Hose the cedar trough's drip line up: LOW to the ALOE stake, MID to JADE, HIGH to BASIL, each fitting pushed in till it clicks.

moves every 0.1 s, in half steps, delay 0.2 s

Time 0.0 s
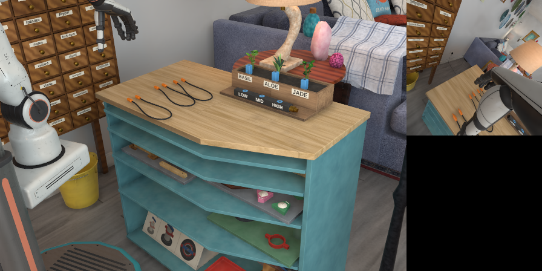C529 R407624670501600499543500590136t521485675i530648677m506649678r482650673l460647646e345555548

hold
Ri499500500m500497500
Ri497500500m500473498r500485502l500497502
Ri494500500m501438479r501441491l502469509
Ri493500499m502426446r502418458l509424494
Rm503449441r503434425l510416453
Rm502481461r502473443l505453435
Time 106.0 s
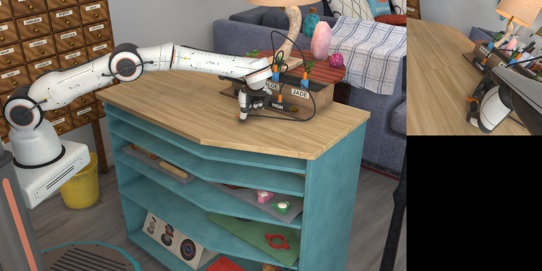C529 R529691618480598506526500597000t525549653i526579656m509562596r486557586l470557577e436611570

R495474502501500497500t503527486i505476484m500502498r499502498
R491452509507496490500t503522488i501479486m500502498r500502498l500501498
R488438512512492484500t504519491i498483490m500501497r500501497l500501497
R486438517517490479500t505517493i502485492m500501497r500501497
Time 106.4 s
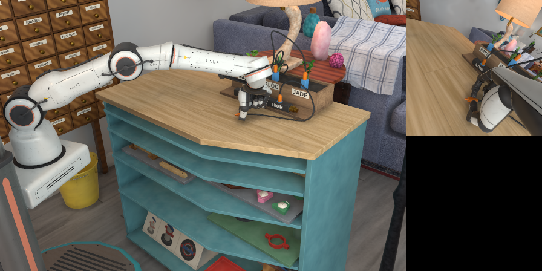C529 R529689618481598506526499597000t523551654i532577656m509563591r486559582l469558574e435610570

R485446520520490476500t504514494i502487494r499502498
R485452524519490474500t504517491i499484491
R486452528518490472500t505520489i498482489m500500501
R486454533517492470500t504516492i501485491m500500499
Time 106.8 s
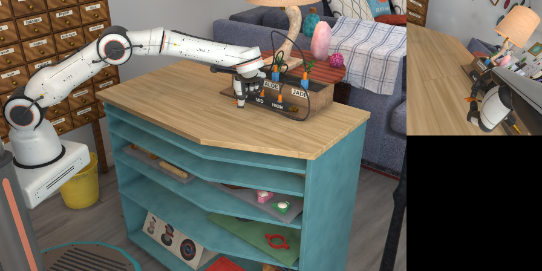C529 R527677622493599515519487597000t524551655i533577656m509564588r486560579l469559572e428596569

R486456537515494469500t503514493i502487493m500500499
R487458539512494468500m500499500
R487460541511494466500t503513494m500500501
R490462542509494467500t503515493m500500501
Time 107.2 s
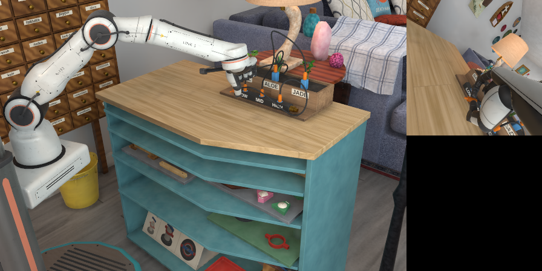C529 R526667630513595528507471595000t525551654i532577657m509565588r485561579l469560572e420584569

R493462547507494466500t502513494i502488494
R493462549504496465500
R494464551504498465500t502516492i503486492l500500501
R497466552502498466500t502520489i504484490
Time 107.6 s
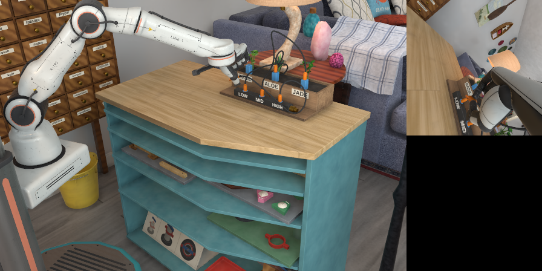C529 R526657641538585537493463593000t526551655i526578657m509564588r485561579l469560572e412576571

R499466553502498464500t501523487i504482489
R500468555499498463500t501526485i505480487
R501470556496498462500t501528483i505477485
R506472557494500463500t501530482i505476484
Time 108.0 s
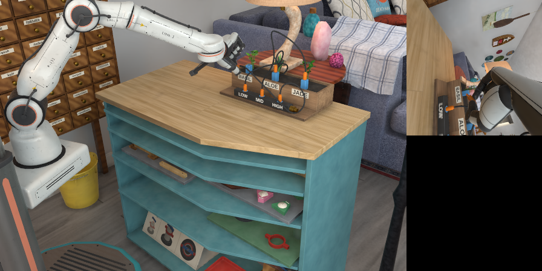C529 R528650653558572539482465592000t528550655i526577656m509564588r485561579l468560572e407572575

R508476558494502463500
R510480557493502464500i505477484
R510482557489502465500
R514486555486504464500
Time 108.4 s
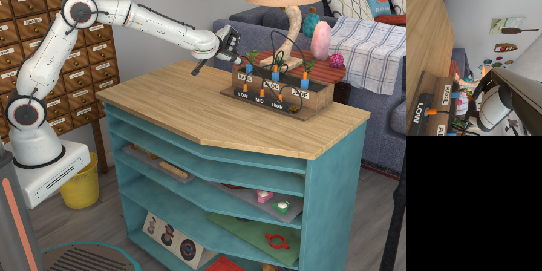C529 R531645665575555536474474593000t529550656i527576657m509564588r485561579l468560572e404571579

R514492555486504464500
R516500554486502469500
R518508549487502475500
R517516538491502484500t496530481
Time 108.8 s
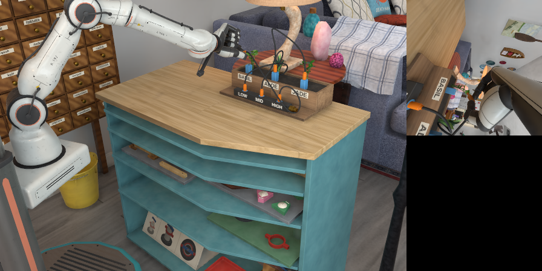C529 R537643675588538529473490596000t531549656i526576656m509564588r485561579l468560572e405574585

R513520529
R506516519498498496500
R499506512
R495496509
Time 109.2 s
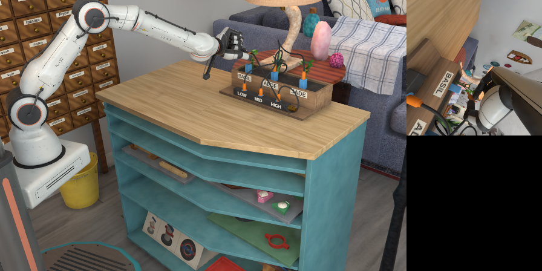C529 R542648682592530525474499597000t532549656i526576656m509564588r485561579l468560572e409579591

hold
Rt495530481
hold
hold
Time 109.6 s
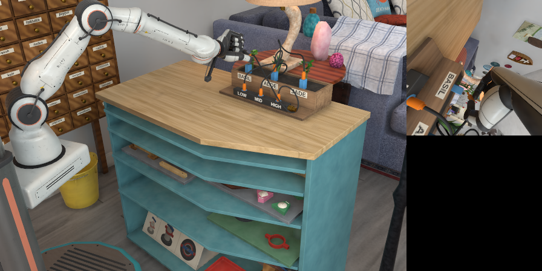C529 R543650683592530525473500596000t532549656i526576656m509564588r485561579l468560572e410581591

hold
hold
R489492500
R483490492
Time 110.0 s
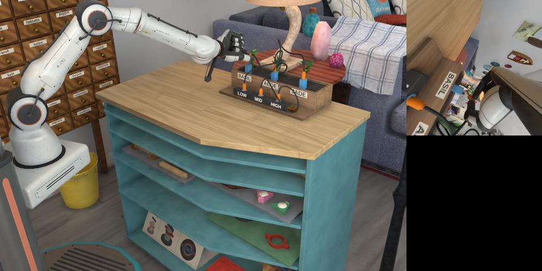C529 R543650682592530525473500596000t531550656i526576656m509564588r485561579l468560572e410581591

R478486481
R474484470500500500500t495530480
R470488458
R467490451498502501500
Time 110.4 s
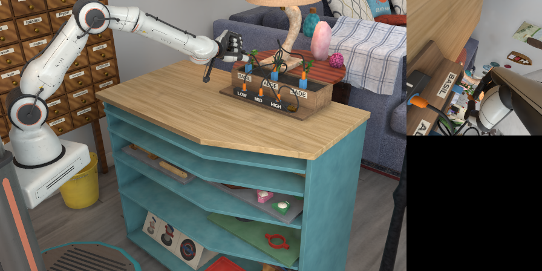C529 R541649680592530526473500596000t530550656i526576656m509564588r485561579l468560572e409578590

R468494448498504501500
R470498448499504503500
R474502446
R473502444499502503500
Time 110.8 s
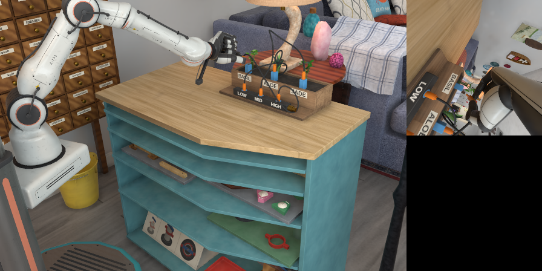C529 R534648670592530524475500597000t527551655i526577657m509564588r485561579l468560572e403572585

R475506443497504503500
R477510444497504503500
R480512445499504503500
R484514444499504503500t502527483i505474483
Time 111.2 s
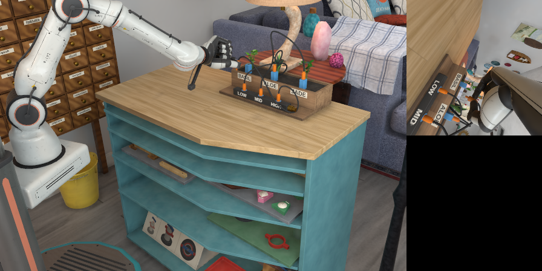C529 R529650657592532522477500597000t524552654i526578657m509564588r485561579l468560572e397567579

R485516443
R490518443499502503500
R494520443500504504500
R497522444500504504500
